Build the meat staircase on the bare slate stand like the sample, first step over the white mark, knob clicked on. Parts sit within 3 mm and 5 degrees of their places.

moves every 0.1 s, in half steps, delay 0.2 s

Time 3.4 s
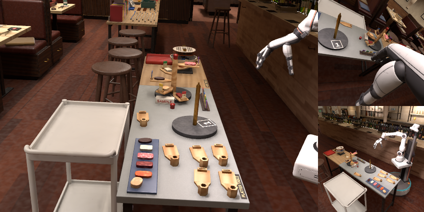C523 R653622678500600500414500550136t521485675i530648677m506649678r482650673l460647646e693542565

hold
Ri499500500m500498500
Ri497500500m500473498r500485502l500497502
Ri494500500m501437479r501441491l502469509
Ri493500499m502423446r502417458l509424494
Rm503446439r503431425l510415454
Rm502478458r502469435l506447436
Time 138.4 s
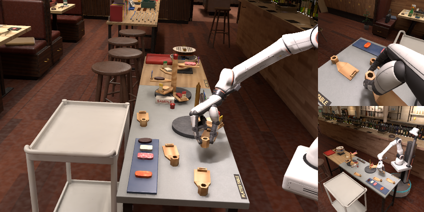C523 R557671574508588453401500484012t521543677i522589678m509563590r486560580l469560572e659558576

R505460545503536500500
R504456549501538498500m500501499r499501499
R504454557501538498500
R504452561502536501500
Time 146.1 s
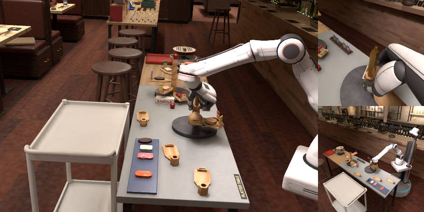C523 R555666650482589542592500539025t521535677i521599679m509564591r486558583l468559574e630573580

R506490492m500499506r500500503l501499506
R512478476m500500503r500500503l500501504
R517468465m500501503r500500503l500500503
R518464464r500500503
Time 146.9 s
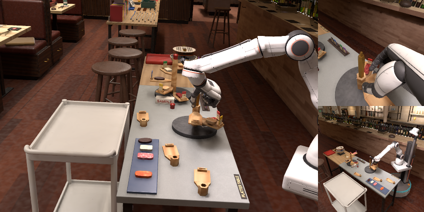C523 R560658641482589542592500540022t521536677i522596679m509562605r486557593l469555585e639567575

R574504554492512497500t500504500
R565516575491514496500t500502499i500496499
R552522590491516496500t501509498i501491497m500500497r500500497l500500497
R541524595491518496500t500501500i499500500m499500500r499500500l500500499
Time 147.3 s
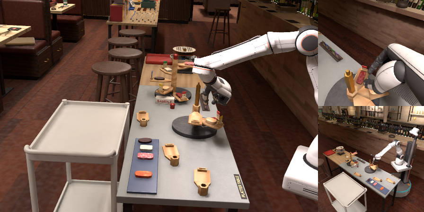C523 R573657647484590540594501535008t522545677i523586679m509562605r486557594l470556585e645564576

R534526597492518497500r500500501l500500501
R531526599492516497500t499497501i499505501
R528524600494516498500
R527524602493514500500
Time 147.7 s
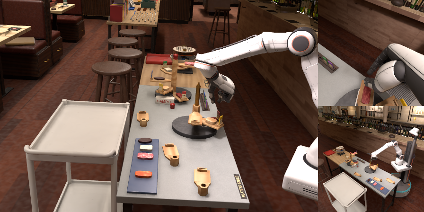C523 R582663667492593535597500523003t522548676i522583678m509562605r486557593l470556584e641568587

R528524600493514500500
R526522596494514498500m500499500
R522518577496512499500
R517512556497508500500
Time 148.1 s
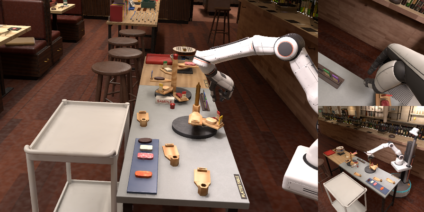C523 R588669689497596528599500512004t521547677i522584678m508563605r486557594l470556585e636578602

R511504530
hold
hold
R501496498
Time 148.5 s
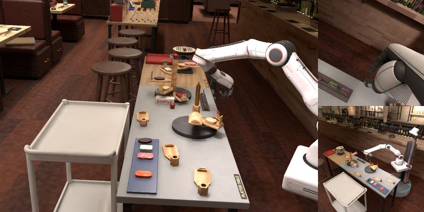C523 R592672702499597525600500505004t521547677i522584678m509562606r486557594l470556585e633586611

hold
hold
hold
B508497500
B522492500
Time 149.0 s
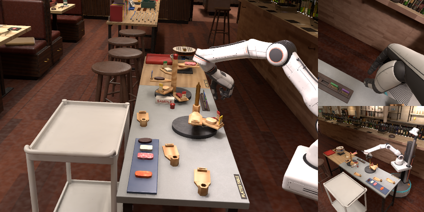C523 R592672702499597526600500505004t521547677i522584678m509562606r486557594l470556585e633586611

B536487500
B547484500
R499502502 B551482500
B550482500
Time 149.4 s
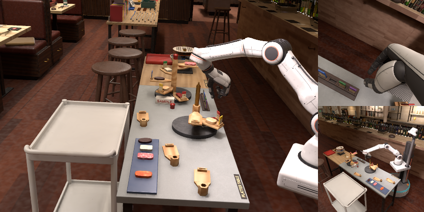C523 R587672709498596526600500505004t521547677i522584678m509562606r486557594l470556585e628585618

B545484500
B534488500
B520493500
hold
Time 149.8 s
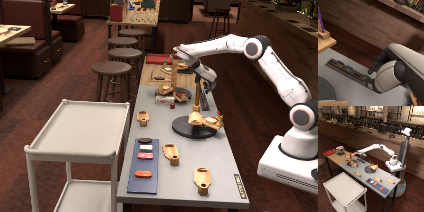C523 R571673727499597526600500505004t521547677i522584678m509562606r486557594l470556585e613586635

hold
hold
hold
hold
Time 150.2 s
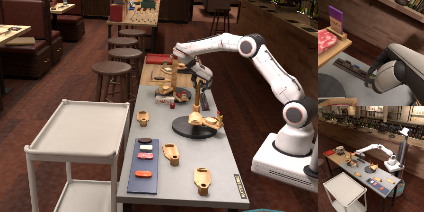C523 R568672730499597526600500505004t521547677i522584678m509562606r486557594l470556585e609585639

hold
hold
R515506518497504500500
R527512538496508499500
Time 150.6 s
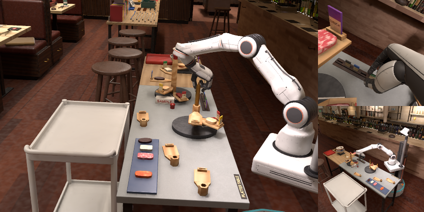C523 R568672731499597526600500505004t521547677i522584678m509562606r486557594l470556585e609586639

R534512556493510500500
R534506560494510501500
R527506548497508500500
R517508531
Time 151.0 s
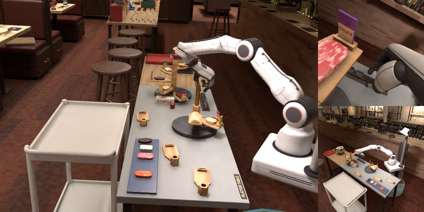C523 R574675741501598521600500498004t521547677i522584678m509562606r486557594l470556585e609594648

R506504512
hold
R501498498500500500500
R501498498
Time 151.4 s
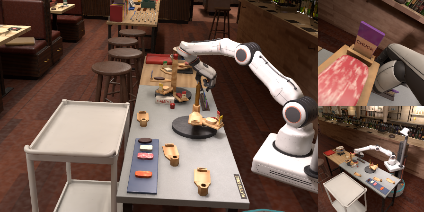C523 R577676745501598521600500497004t521547677i522584678m509562606r486557594l470556585e609598651

hold
hold
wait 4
R502512501
R502526504503500500500
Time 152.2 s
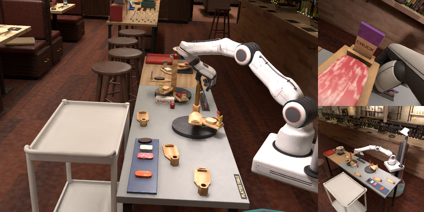C523 R577676746501598520600500496004t521547677i522584678m509562606r486557594l470556585e609598651

R502530504
R500522500t500503500i500499501
R501516498t500506500i500497501
R501512498i500495500
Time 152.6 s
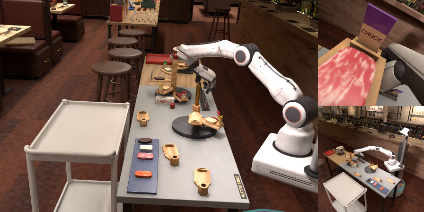C523 R577681746501598521600499496004t521547677i522584678m509562606r486557594l470556585e608600652

R501506498t500505500i501493500
Rt500505500i501493500
Rt500505500i501494500
Rt500501500i501496499
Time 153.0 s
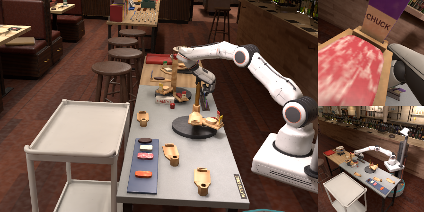C523 R577684747501598522600499496000t521553677i523580679m509562605r486557594l470556585e608600652

Rt501508497i502490496m500500498r500500498l501500498
Rt502515494i503483493m500499495r500500496l501500496
Rt502521492i503479492r500500496
Ri503480492m501500495r500500496l501501496
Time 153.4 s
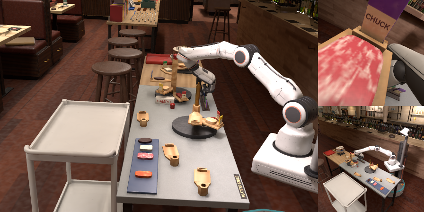C523 R577684746501598522600499496000t521555677i524576679m508562605r486557594l470556585e608600652

Rm501500495r500500496l501501496
R501498498r500500496
R501496498m500500496r500501496l500501497
R501482498m500500496r500501496l500501497
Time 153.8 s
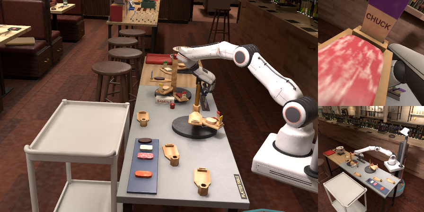C523 R577684747501598522600499496000t521556676i523575678m509561597r486557587l470557579e608600652

R502464494
R506450477498492503500m500501496r499501496l500501497
R510444458497484505500
R511438439497478505500
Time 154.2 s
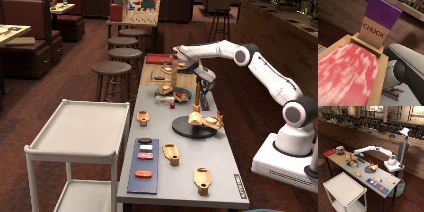C523 R577680746501598522600499496000t521556676i523575678m509561593r486558583l470558575e609599651

R511438425494474505500t503520493m500502498r500502498l500501498
R511440415492474504500
R508442408492474504500
R504448403492474504500
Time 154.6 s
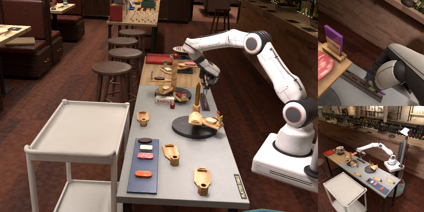C523 R578668734494598518599504513000t521556676i523575678m509563590r486559580l469559573e617579639

R504452400492474504500
R501458398490474503500
R498460398490474503500
R496466397492474501500
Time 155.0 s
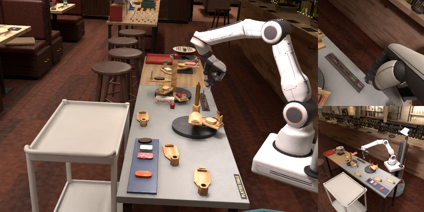C523 R579657713487598512594509532000t521556676i523575678m509564589r486560579l469559572e630564621

R495468396492474501500
R490472395489474502500
R486474398489474502500
R483478395490472500500
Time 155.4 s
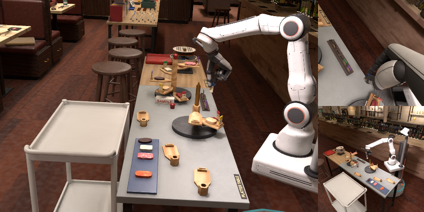C523 R578649690483599504586512550000t521556676i523575678m509564589r486560579l469559572e642557605

R482480397490472500500
R479482397489472502500
R475486397487472501500
R467488397488470499500
